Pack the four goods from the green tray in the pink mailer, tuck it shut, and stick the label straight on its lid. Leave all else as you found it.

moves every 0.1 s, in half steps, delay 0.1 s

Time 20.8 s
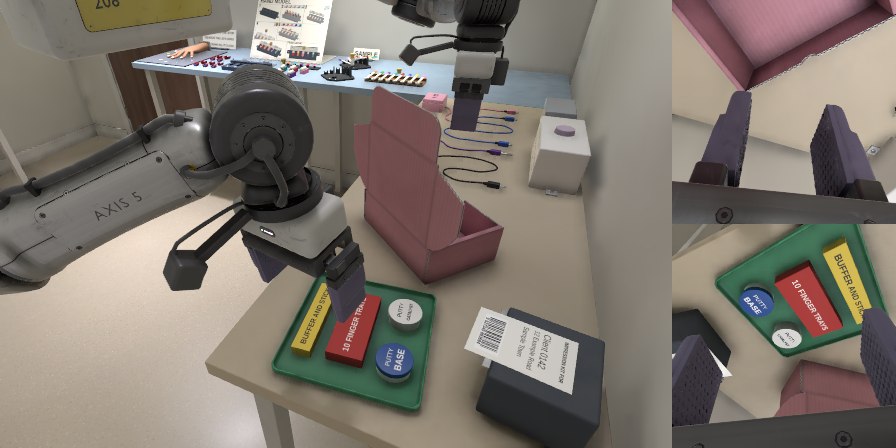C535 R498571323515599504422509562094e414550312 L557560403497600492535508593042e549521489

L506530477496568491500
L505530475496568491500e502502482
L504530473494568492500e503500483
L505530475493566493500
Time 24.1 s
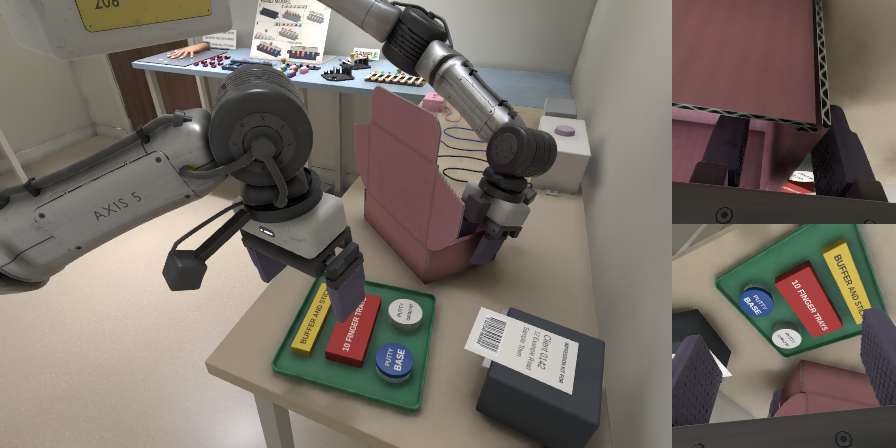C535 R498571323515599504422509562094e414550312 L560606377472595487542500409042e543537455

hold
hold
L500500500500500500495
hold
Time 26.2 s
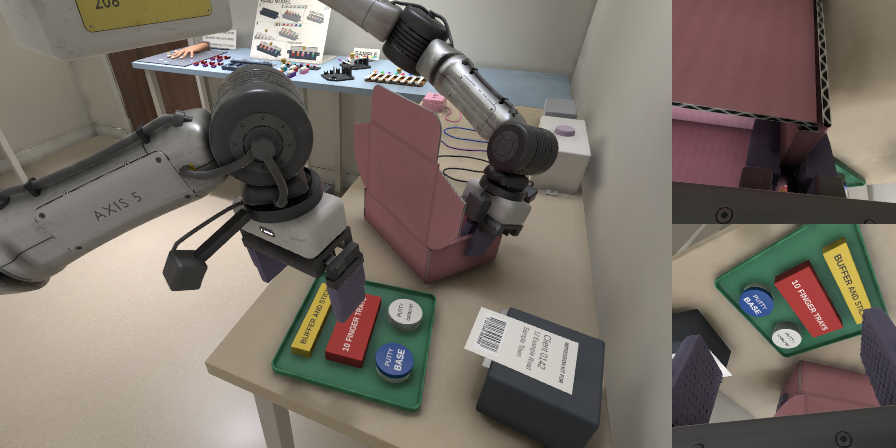C535 R498571323515599504422509562094e414550312 L560604377472595487542500409009e543536455

L500472500
L500484500
hold
hold
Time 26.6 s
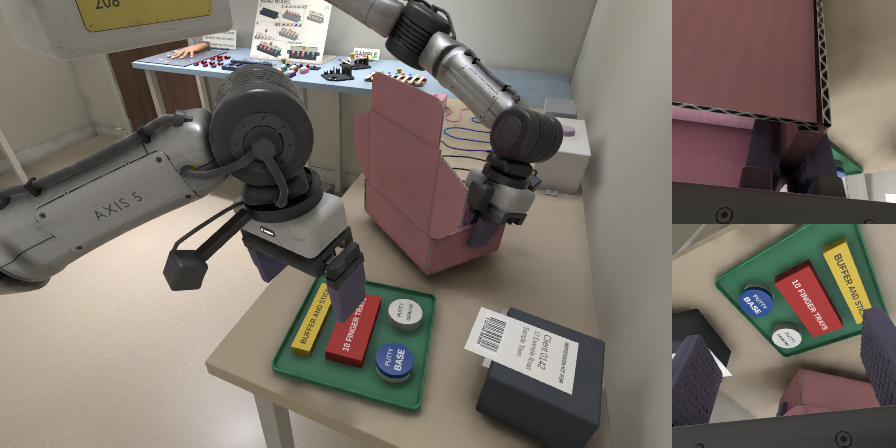C535 R498571323515599504422509562094e414550312 L560600377472595487542500409009e544534457

L512498511500482500500
L524498522500464500500e508494533
L533500535501448502500
L534500537501444502500
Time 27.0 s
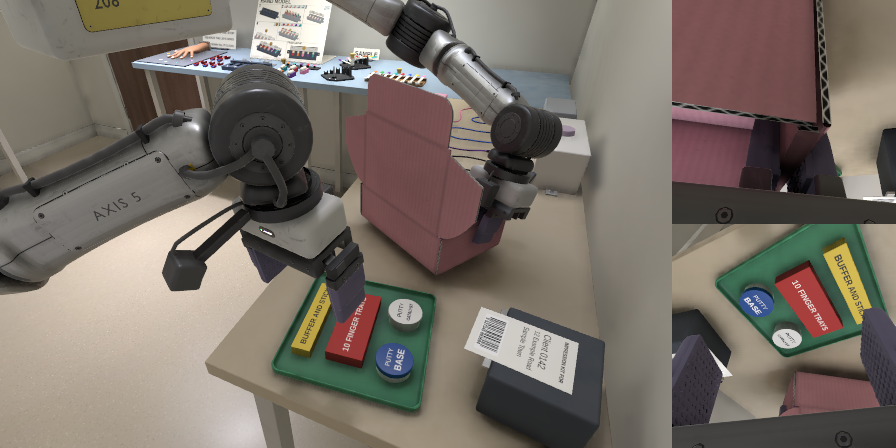C535 R498571323515599504422509562094e414550312 L563600380475595482557500418009e545534460

L532500541500442500500
L528498542500440500500
L522500548500440500500
L516500549500440500500
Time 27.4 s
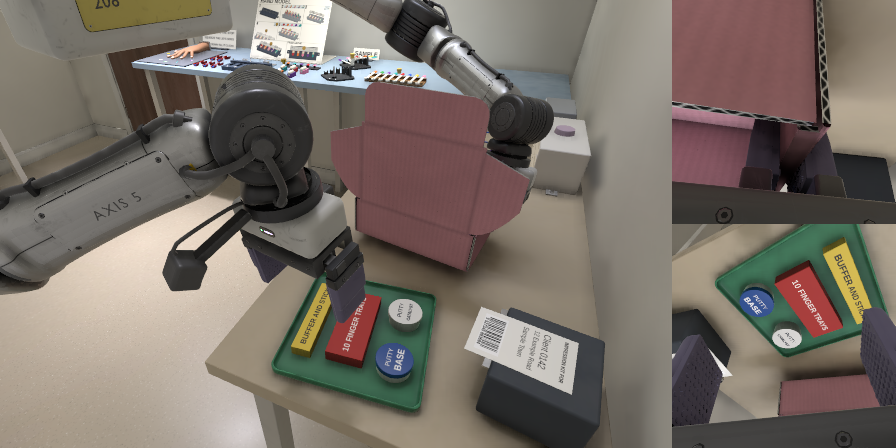C535 R498571323515599504422509562094e414550312 L570600388484595473586500449009e546534472

L510500551501442502500
L506500552501442502500
L500500553500440500500e493490562
L495500554500440500500e492488560
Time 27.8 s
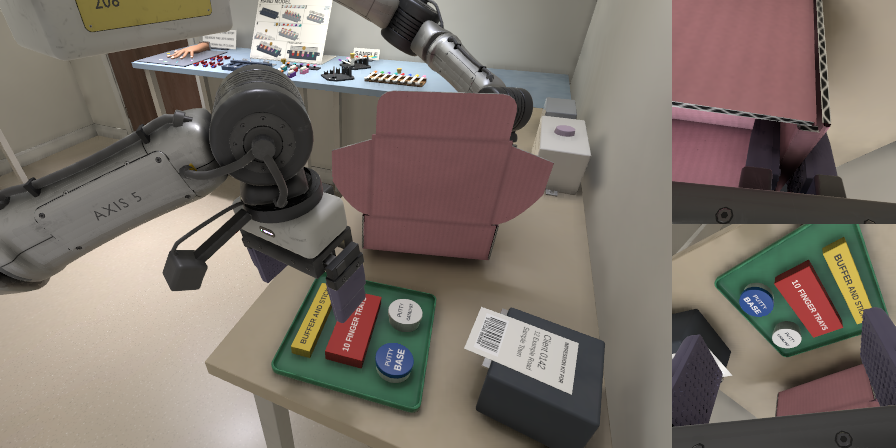C535 R498571323515599504422509562094e414550312 L572600399497595469599500489009e545533485

L488500551499440503500
L483500550499440503500
L476500547500440500500
L471500546500440500500
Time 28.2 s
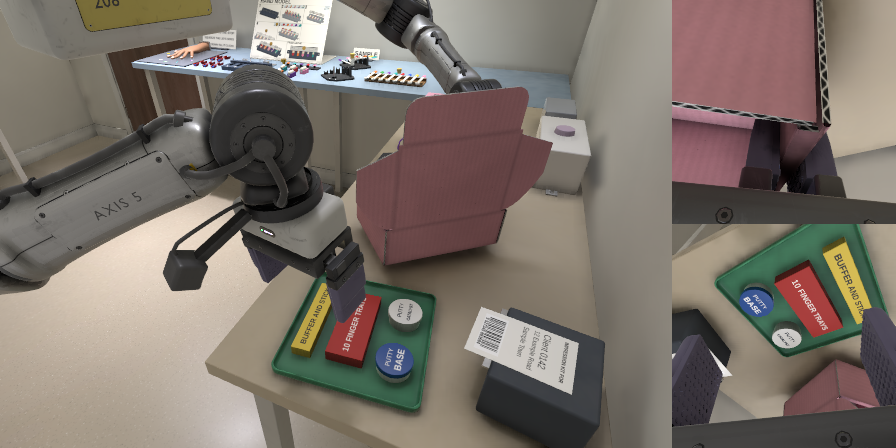C535 R498571323515599504422509562094e414550312 L569600410510595471595500531009e543532497

L467500541500440500500
L463500539501440502500
L458500535499440503500
L456500532498440501500
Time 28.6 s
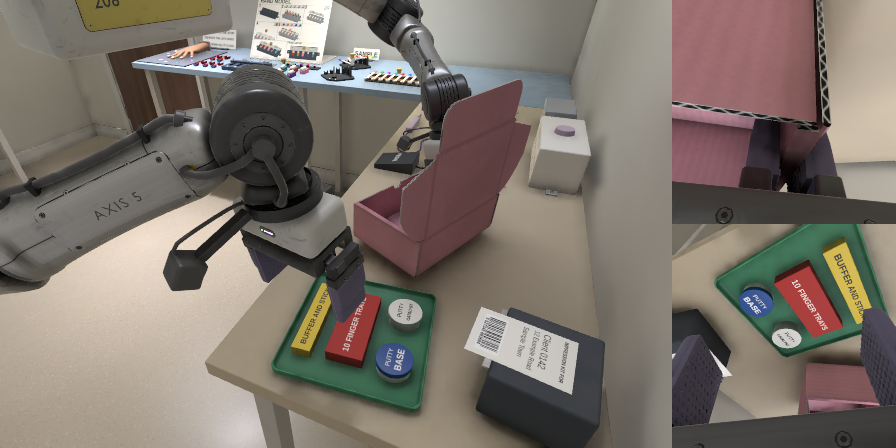C535 R498571323515599504422509562094e414550312 L562600418521595478573500568009e539532505

L453502527500442500500
L453504519500446500500
L465516512500460500500
L480526506500478500500
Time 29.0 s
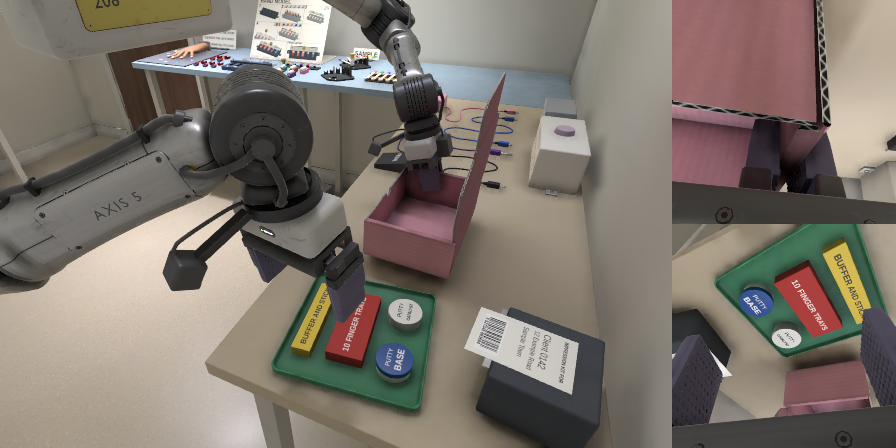C535 R498571323515599504422509562094e414550312 L553600423528595487541500591009e535536508

L493528504500492500500
L498524501498498501521
hold
L500504500500500500500
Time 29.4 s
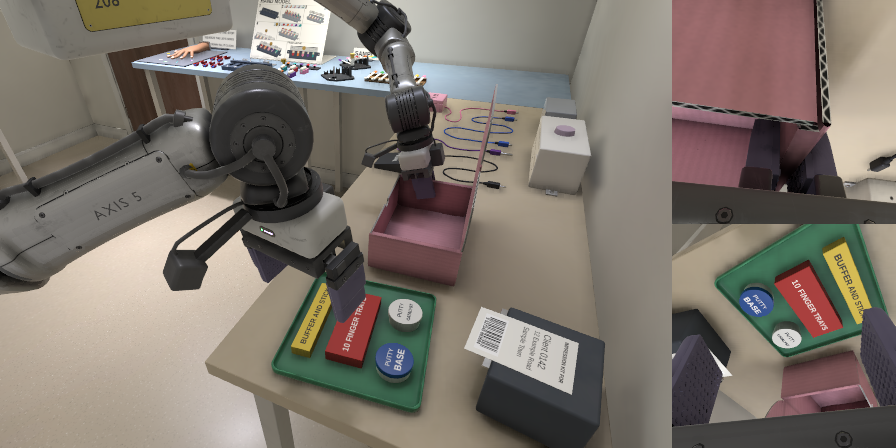C535 R498571323515599504422509562094e414550312 L551605424529595489535500594009e533540508

L500502500
hold
hold
hold
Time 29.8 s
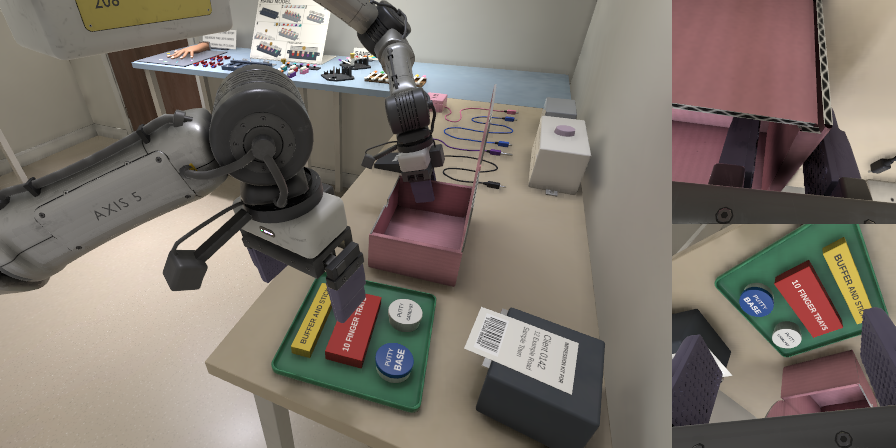C535 R498571323515599504422509562094e414550312 L551606424529595489535500594030e533540508

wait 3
R477504491494486502500 L500474500e509484503
R452506482487470506500 L499450498500502500533e516474506
R432510473482456509500 L494432484500508500500
R421512468479450509500 L483430468500516500500
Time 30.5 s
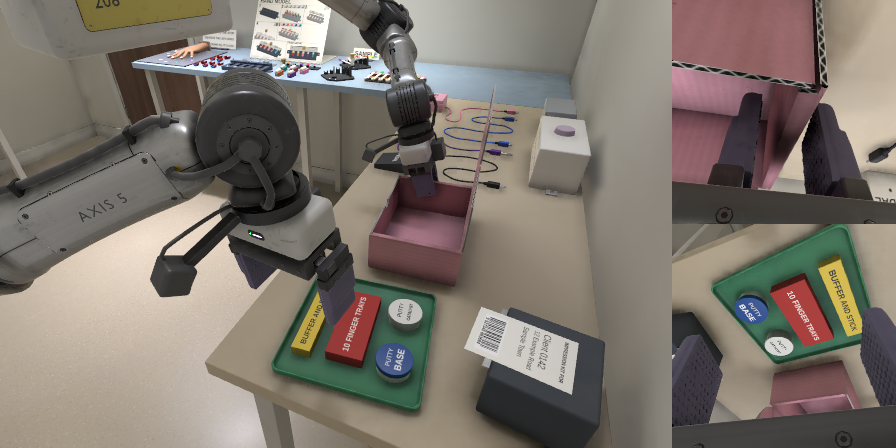C535 R493572321513599501416510554094e410549310 L551601424529595489535500594030e535537508

R415512466478446507500 L473438441500532500500
R415512466476446507500 L460456419500544500500
R417512466476446504500 L453470404500552500500
R419512465477446501500 L452476400499554498500
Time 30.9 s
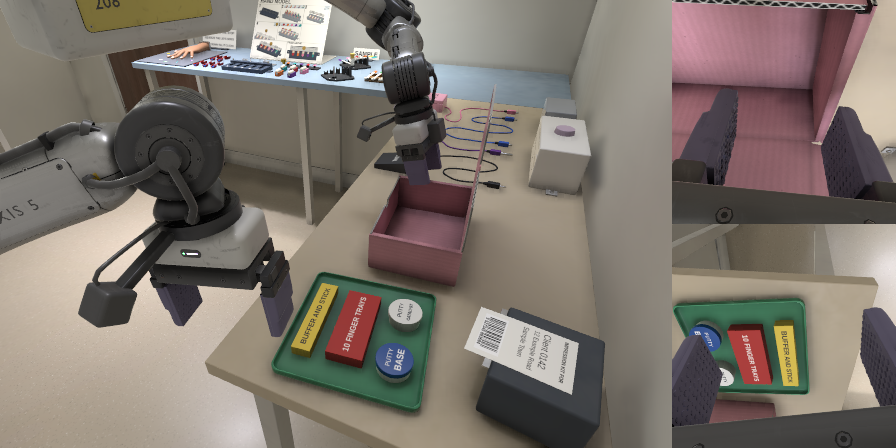C535 R477575315509599489402511517094e394544303 L546588413526595484554500584062e538536502

R418512468477446498500 L452484400500556500500
R421510468478446496500 L451492401498556501500e513510415
R435508474481454496500 L451500401498556501500
R451506480485466496500 L451504401499556498500
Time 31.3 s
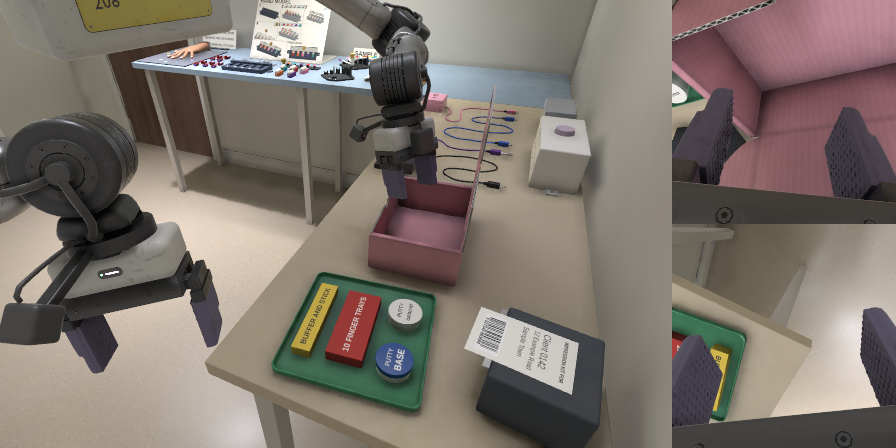C535 R460577308517596478403511477094e373536299 L536585393518595474582500557063e541540485

R474504491492482498500 L451510401500556500500
R489502495497494499500 L452516402498554501500
L451522405498554501500
L452528407499554498500
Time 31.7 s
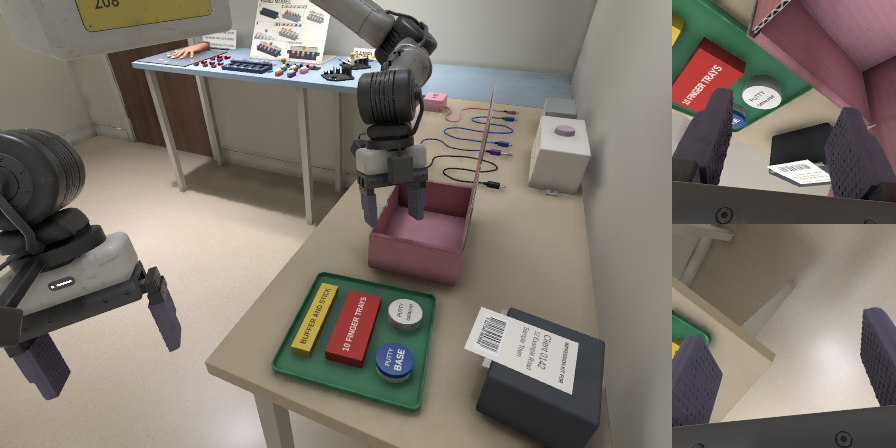C535 R453578305522594474409511461094e364530299 L525587372506595469598500520063e540543466

R501500502500500500500 L452534410499552498500
L454536413498550501500
L463532431498540501500e480498427
R500500500 L474522447498530501500
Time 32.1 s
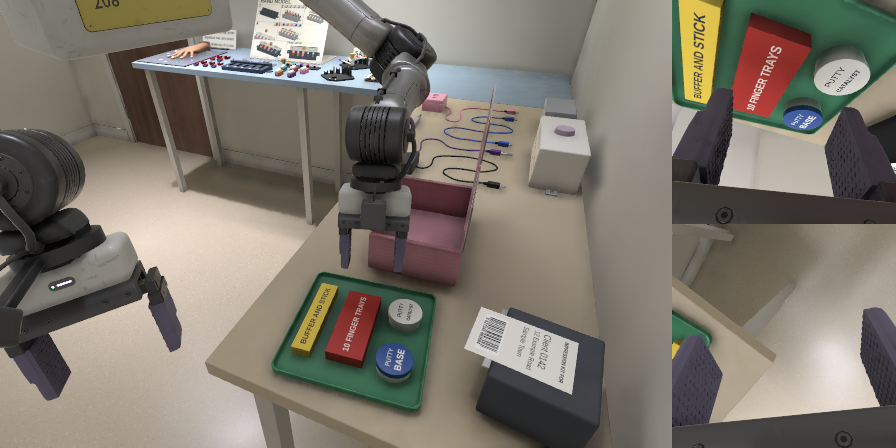C535 R453578305522594474409511461094e364530299 L515594353494595468599500483063e536544448

L488512474500516500500
hold
hold
hold
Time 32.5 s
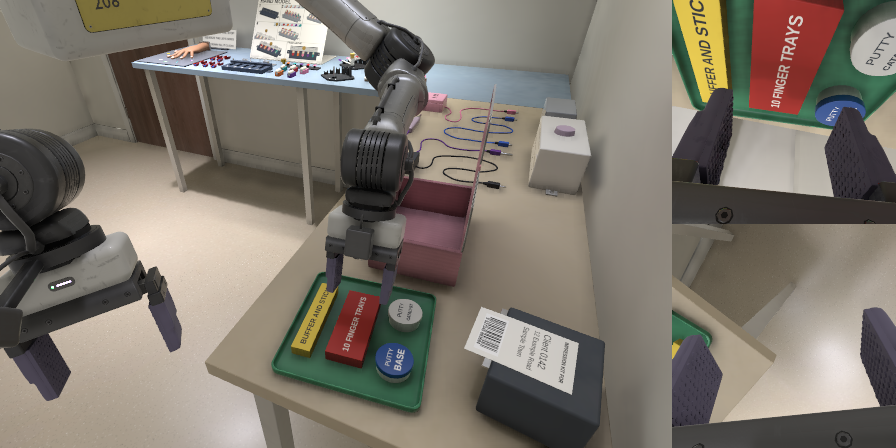C535 R453578305522594474409511461094e364530299 L512597346490595469595500469063e534544440

hold
hold
L498516494
L497534488
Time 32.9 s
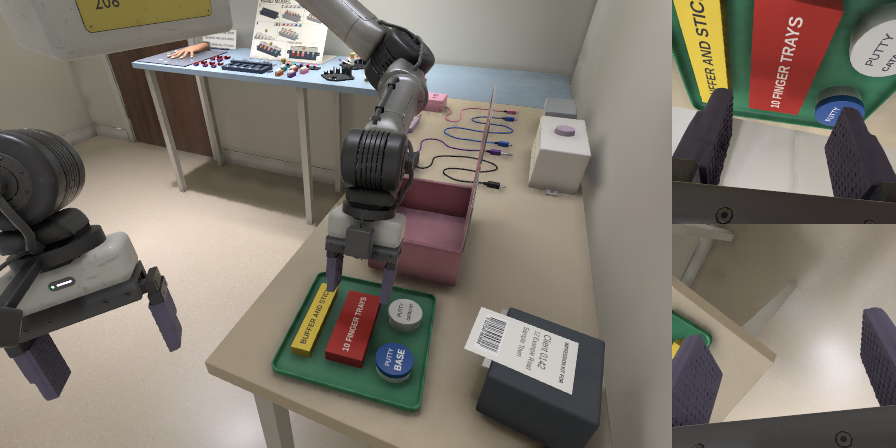C535 R453578305522594474409511461094e364530299 L512597346490595469595500470063e534544440

L494544484
L494542484
L496540486
L497536488
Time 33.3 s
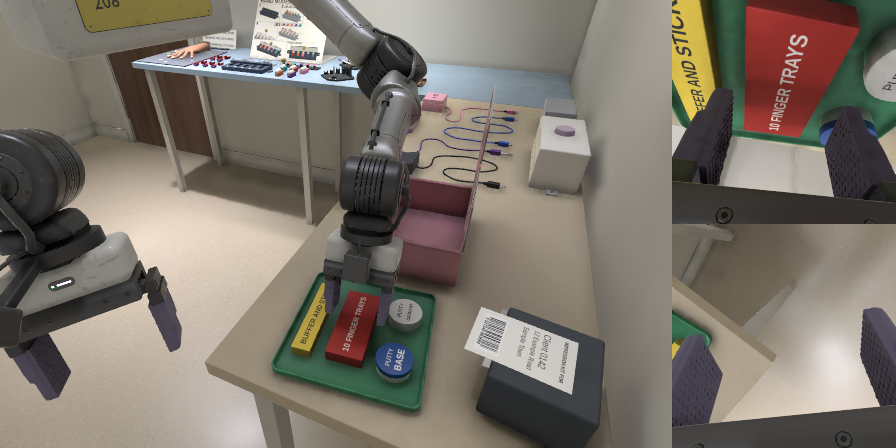C535 R453578305522594474409511461094e364530299 L511606343490595469595501469063e530547437

L496530491
L498522494
L499512498
hold
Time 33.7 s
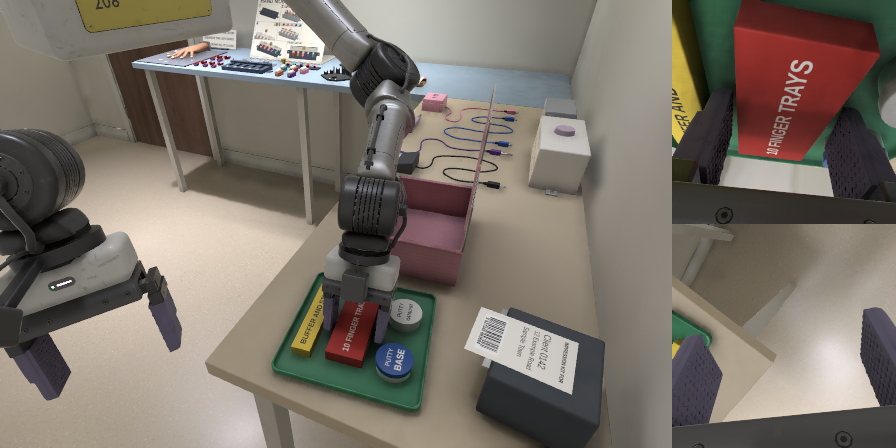C535 R453578305522594474409511461094e364530299 L510611341490595469595500469063e527549435

L500500500
L502500499500500500497
L502500499500500500496
L500498500
hold
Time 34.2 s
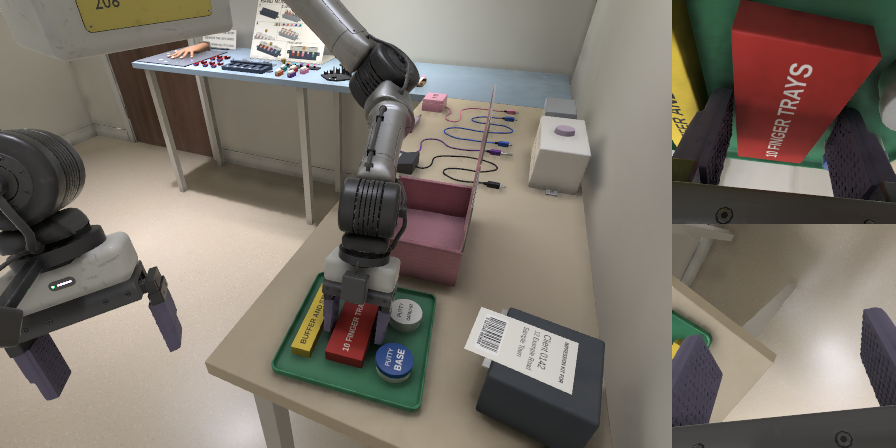C535 R453578305522594474409511461094e364530299 L510611341490595469595500469063e526549434

L500500500500500500497
hold
L499500498500500500497
hold
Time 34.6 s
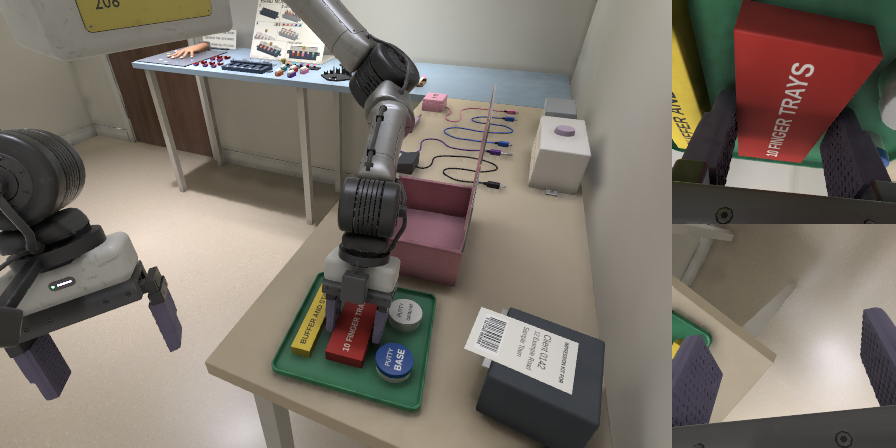C535 R453578305522594474409511461094e364530299 L510611341490595469595500469053e526549434

L500500500500500500497
hold
L501496502
L500478500500500500497
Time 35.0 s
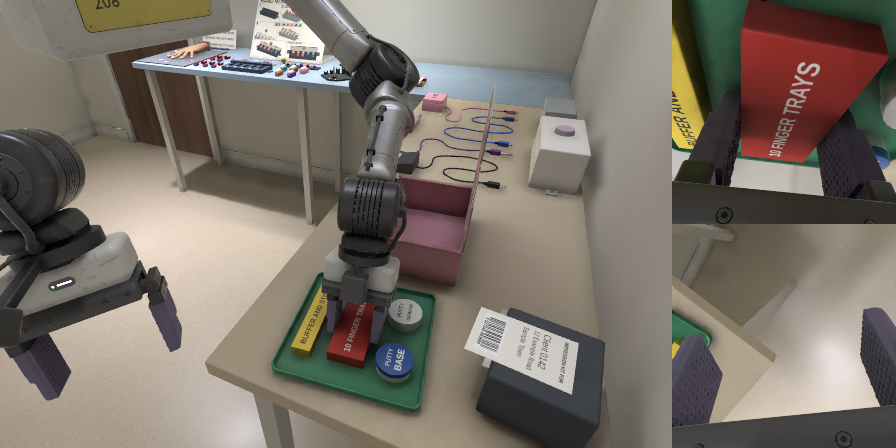C535 R453578305522594474409511461094e364530299 L510611341490595469595500469052e526549434

L500456500
L502444499
L500450500
L500468500
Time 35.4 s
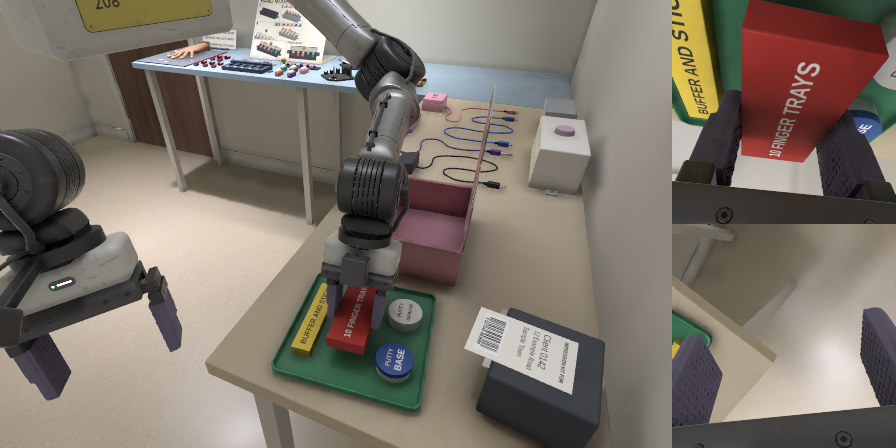C535 R453578305522594474409511461094e364530299 L510603341490595469595500469051e529547435

hold
hold
hold
hold
L513484520500482500500
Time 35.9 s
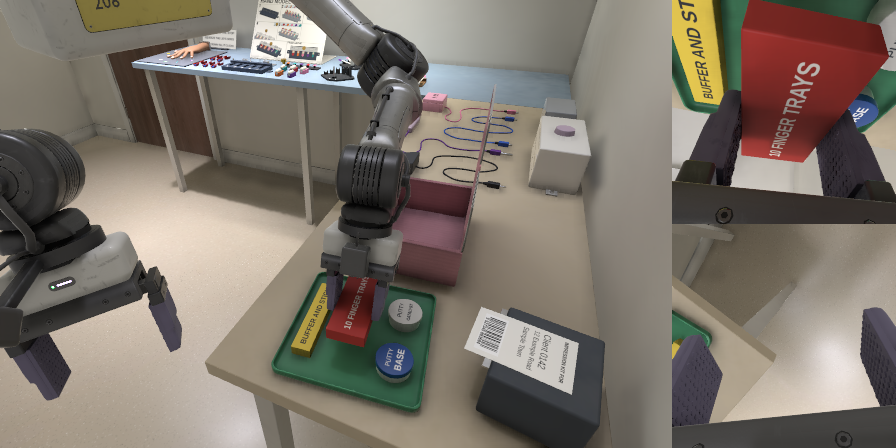C535 R453578305522594474409511461094e364530299 L510600341490595469595500470051e530545435

L531468542500464500500
R501500502 L545452564500446500500
L552446574500438500500e533490574
L554450577500434500500e528490575
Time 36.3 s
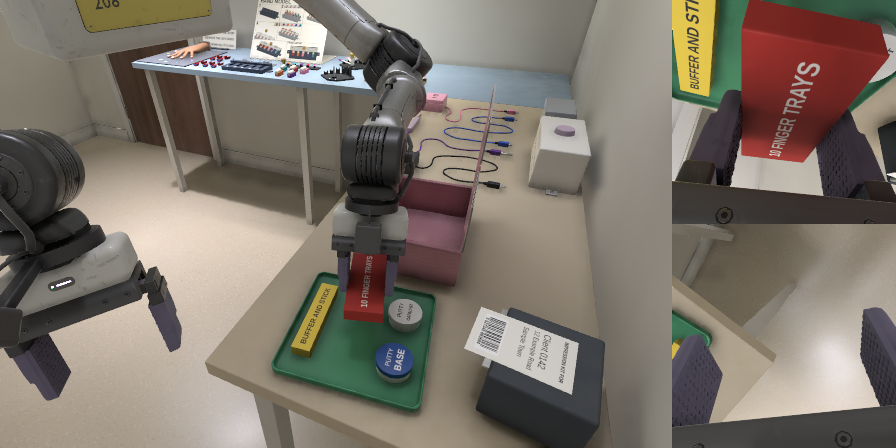C535 R453578305522594474409511461094e364530299 L516594349497595468600500492051e534545444

L555460579500432500500e522494572
L555470579500432500500
L556478580500432500500
L554490581500432500500
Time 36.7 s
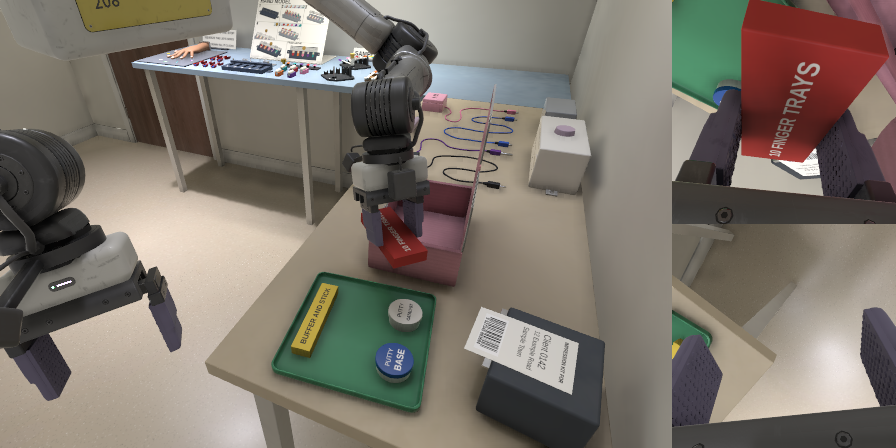C535 R453578305522594474409511461094e364530299 L527585365513594469592500539051e539544459

L554502581503432501500
L553514580503432501500
L552526578500434500500
L543546568500444500500
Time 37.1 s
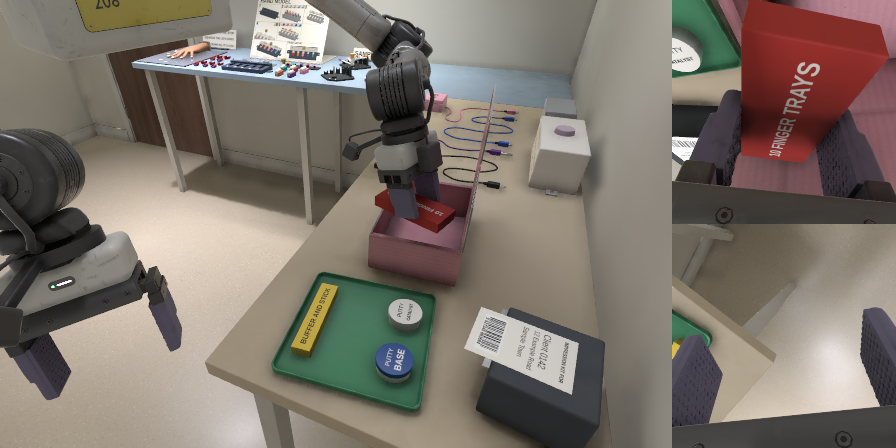C535 R453578305522594474409511461094e364530299 L538585381525595479564500577051e539545472

L532564551500458500500e485516534
L518572527500476500500
L507572510
L501570502
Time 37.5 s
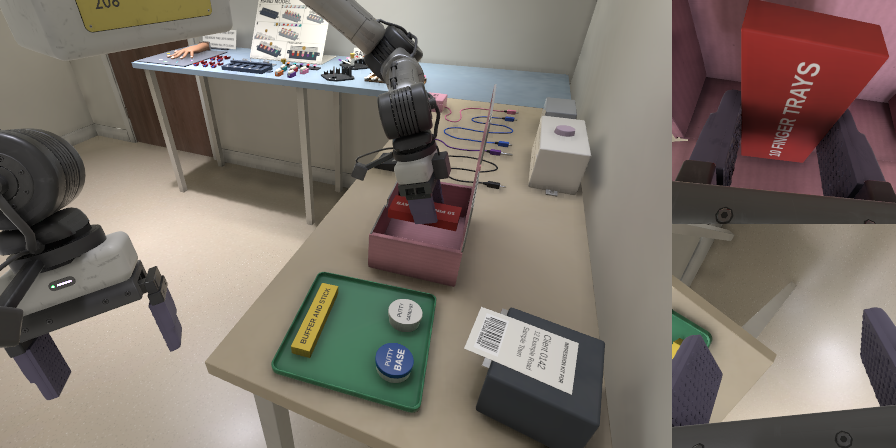C535 R453578305522594474409511461094e364530299 L545597392530595488536500593051e535549480

L500564500
L500548500
L499530498500500500510
L500514500
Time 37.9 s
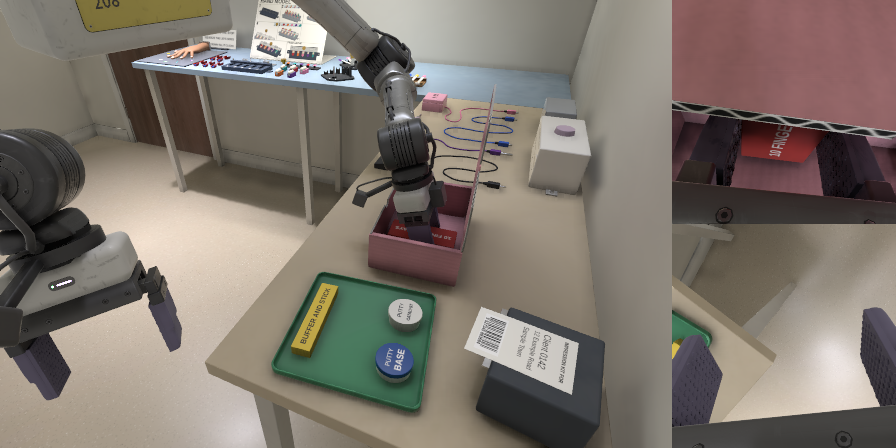C535 R453578305522594474409511461094e364530299 L546610393530595488536500593051e532553479

hold
hold
hold
hold
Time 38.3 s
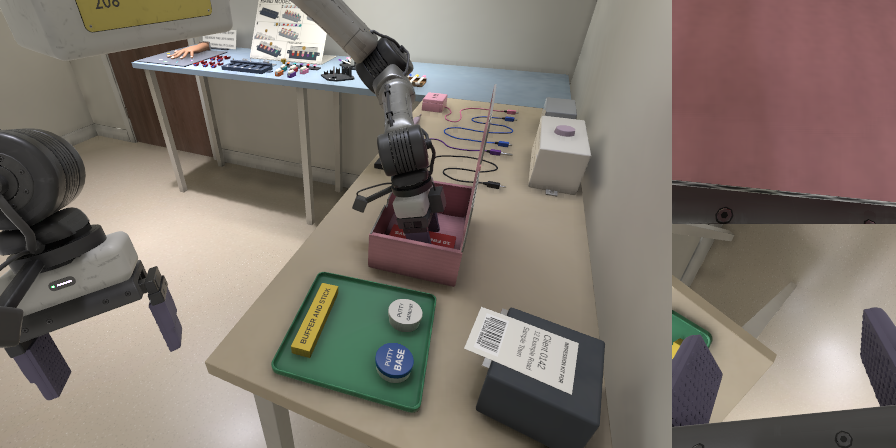C535 R453578305522594474409511461094e364530299 L546611393530595488536500593061e531554479

L499476498
L500452500
L502434499e521476506
L500430500500500500503e523474502
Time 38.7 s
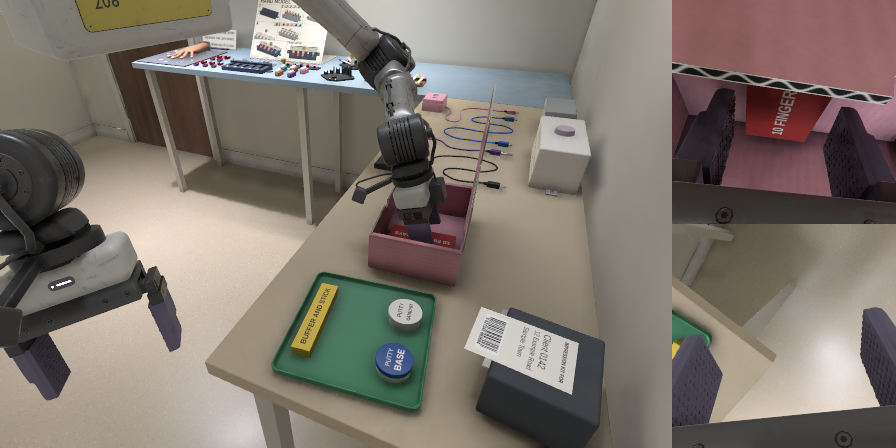C535 R453578305522594474409511461094e364530299 L545605393530595488536500593061e532552479

L497424492500502500500e521474496
L491424479500506500500
L482432455501514497500
L472444430501522497500
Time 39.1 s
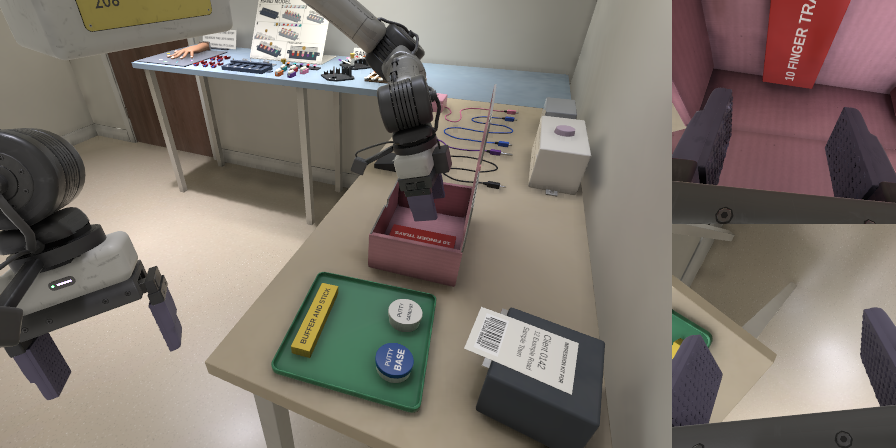C535 R453578305522594474409511461094e364530299 L544590390530595487539500592064e536547478

L464466411500524500500
L462488403500524500500
L458508401500522500500e488506410
L460524404499520498500e481506414
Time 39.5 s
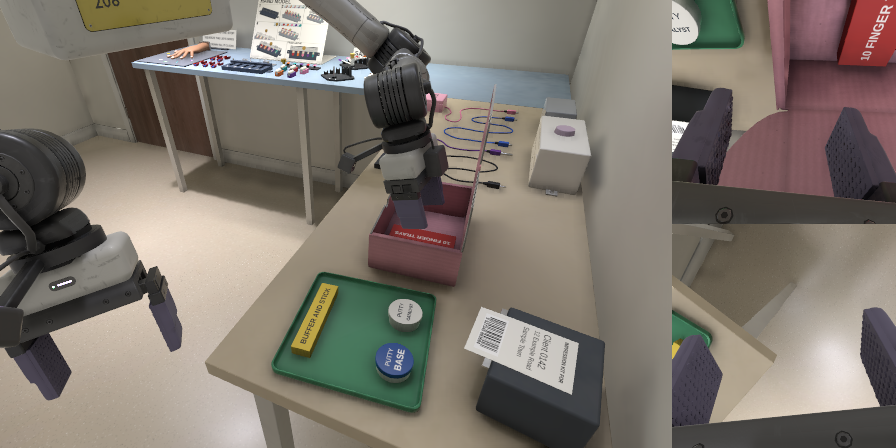C535 R453578305522594474409511461094e364530299 L537584372528594482554500584064e537547463

L463544412499522498500e474510426
L467556421497524499500
L473552438498520501500
L481540457500514500500
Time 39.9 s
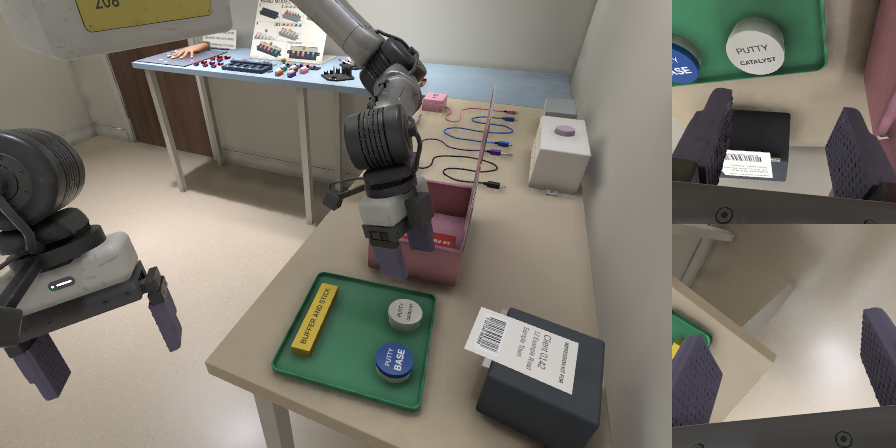C535 R453578305522594474409511461094e364530299 L530593354526594478566500575064e532549447

L490522478500508500500
L497508492
hold
hold
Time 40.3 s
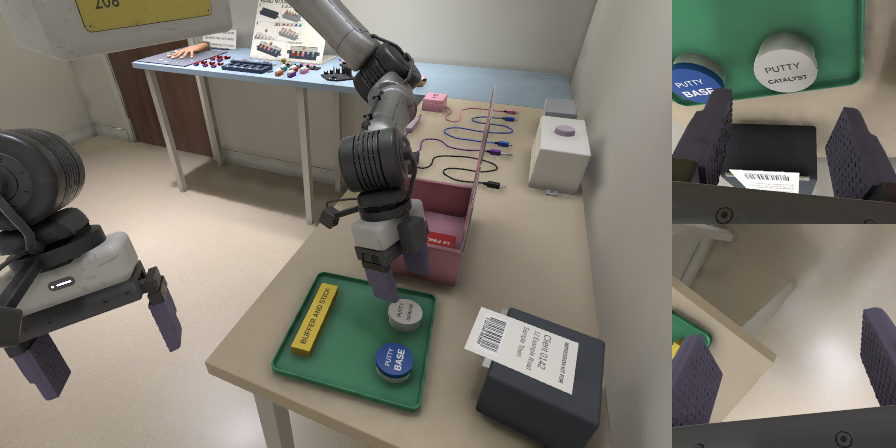C535 R453578305522594474409511461094e364530299 L528597350524594476570500572064e529550442

L504516495
L509534492
L511544491
L511542491
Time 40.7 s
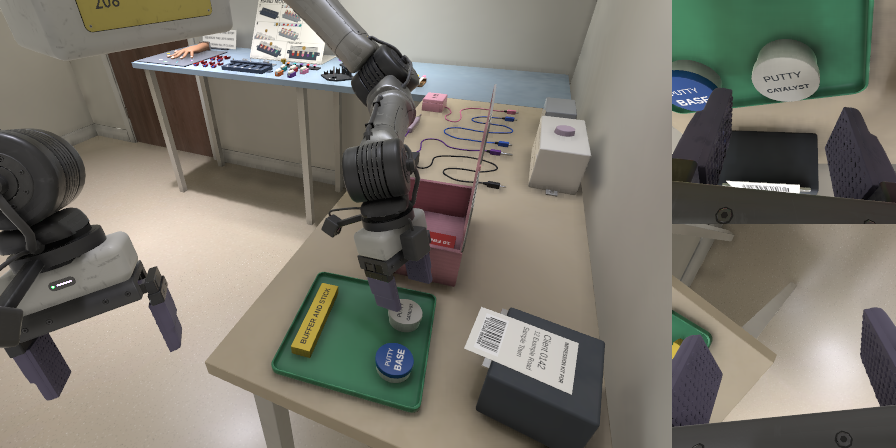C535 R453578305522594474409511461094e364530299 L529601349524594476570500572064e528551441

L511540491
L508536490
L507528493
L505522497
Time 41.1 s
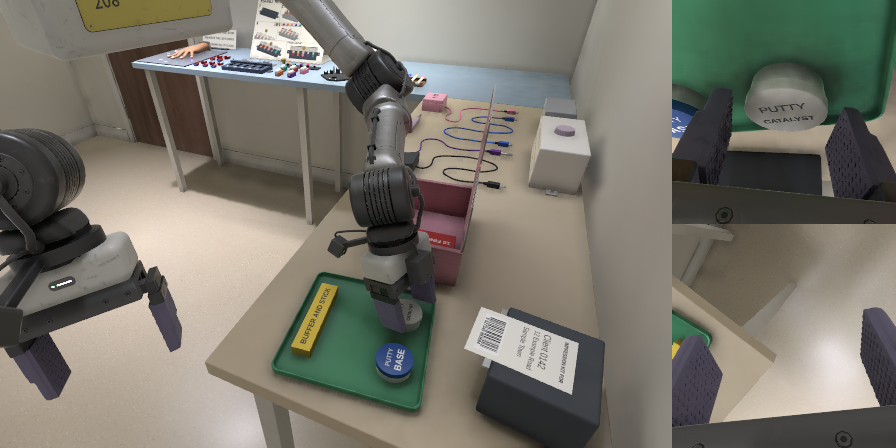C535 R453578305522594474409511461094e364530299 L531609347524594476570500572064e525553439

L503512498
hold
hold
L500498500500500500497
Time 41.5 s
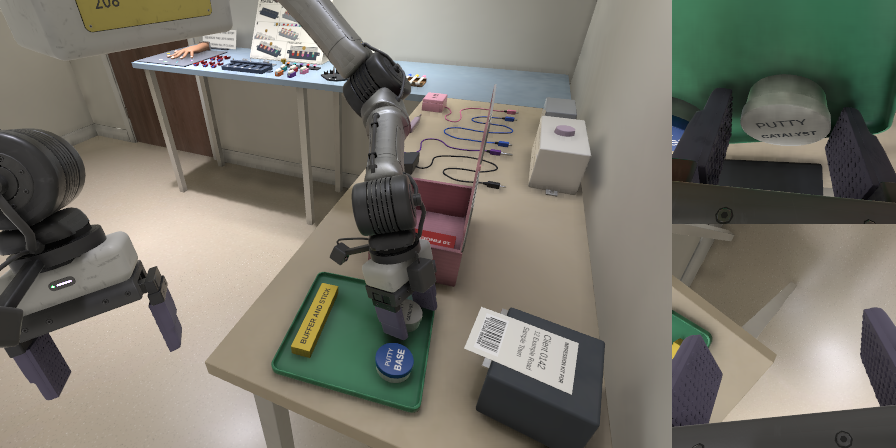C535 R453578305522594474409511461094e364530299 L531612346524594476570500572064e524554438

L500500500500500500496
L500500500
hold
L500500500500500500497
hold
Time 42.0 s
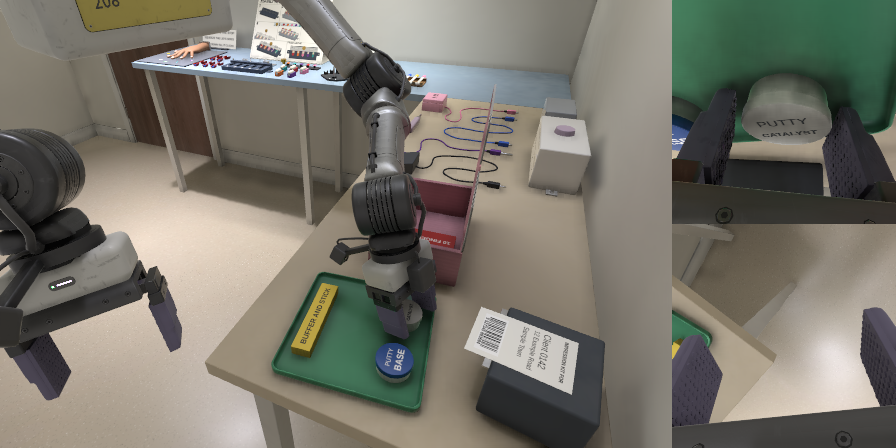C535 R453578305522594474409511461094e364530299 L531611346524594476570500572060e524553438

L500500500500500500497
hold
L500500500500500500497
hold
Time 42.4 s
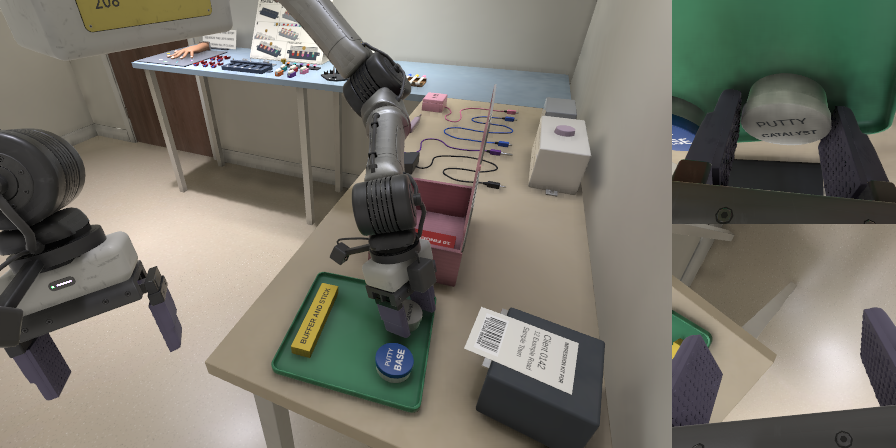C535 R453578305522594474409511461094e364530299 L531611346524594476570500572054e524553438

L500500500500500500497
hold
L500500500500500500497
hold
L500496500
L500476500
